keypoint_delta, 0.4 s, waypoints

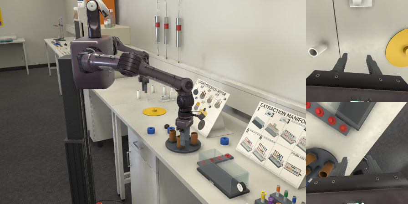R 142 666 1363, 0 100 0, -45 0 -89, 53. L -85 699 2368, 0 100 0, 33 0 -94, 52. Base. Camera 810, -1 32 95, 100 2 0

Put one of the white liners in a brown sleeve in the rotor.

R500500500 L448507621506500505492499499 B500500500
